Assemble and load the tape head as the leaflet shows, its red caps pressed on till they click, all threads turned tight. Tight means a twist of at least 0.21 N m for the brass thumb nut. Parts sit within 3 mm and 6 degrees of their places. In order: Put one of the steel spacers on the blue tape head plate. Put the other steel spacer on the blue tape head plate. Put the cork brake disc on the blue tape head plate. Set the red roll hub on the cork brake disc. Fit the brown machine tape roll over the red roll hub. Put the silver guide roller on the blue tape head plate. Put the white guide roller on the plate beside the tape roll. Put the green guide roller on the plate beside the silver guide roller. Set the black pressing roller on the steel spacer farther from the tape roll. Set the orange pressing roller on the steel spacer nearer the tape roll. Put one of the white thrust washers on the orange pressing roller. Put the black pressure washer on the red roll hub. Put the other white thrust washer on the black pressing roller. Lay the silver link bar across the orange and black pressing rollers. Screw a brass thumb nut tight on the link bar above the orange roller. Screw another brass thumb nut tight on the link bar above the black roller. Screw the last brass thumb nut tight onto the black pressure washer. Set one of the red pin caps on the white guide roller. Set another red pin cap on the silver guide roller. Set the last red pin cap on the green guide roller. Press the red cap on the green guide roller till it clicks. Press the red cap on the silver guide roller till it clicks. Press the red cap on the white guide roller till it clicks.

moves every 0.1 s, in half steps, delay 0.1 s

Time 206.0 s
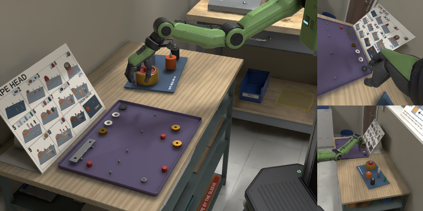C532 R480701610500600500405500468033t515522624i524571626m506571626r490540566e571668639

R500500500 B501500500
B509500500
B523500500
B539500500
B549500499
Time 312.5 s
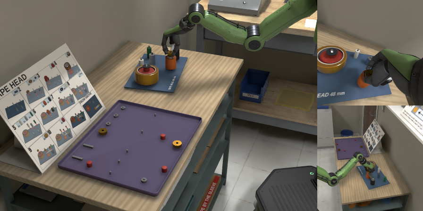C532 R511706687491599489423500563025t515525624i525564625m506567626r490543556e603689682

Rt496497500i500504500m500503500
Rt499494500i500509500m500507500r500499502
Rt501495500i499509500r500498506
Rt502498500i499506500m500503500r500497507
Rt502500500i499501500r500498506
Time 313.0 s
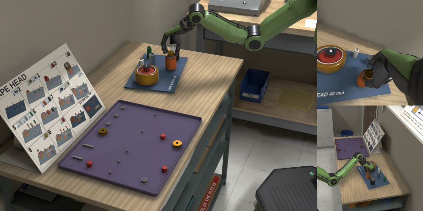C532 R512707687491599488423500564040t513519624i525574626m506574625r490541561e603689682

Rt502501500m500499500r500499504
Rr500500503
hold
hold
R500490500502498499500
R499478498503496497500
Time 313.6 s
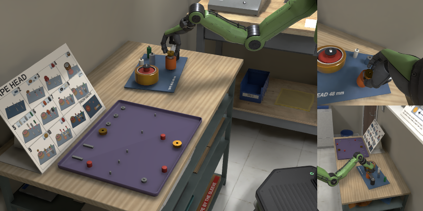C532 R512706687491599489423500564038t515520624i524574626m506574625r490540566e603689682

R497464493505490496500
R493460481507484495500
R487468467507476495500
R483482451509468494500
R480494444509464494500
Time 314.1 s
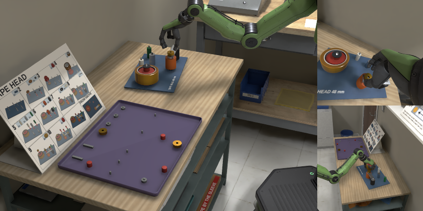C532 R510698682496600493414500551038t515520624i524574626m506574625r490540566e597685677

R480500444507466497500
R483504453506472498500
R487504462506478498500
R492504473504484499500
R496506484502490499500
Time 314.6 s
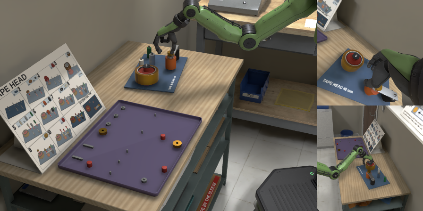C532 R505698670500600499404501527038t515520624i524574626m506574625r490540566e594684670

hold
R499502498
hold
hold
B500500501
B500500507
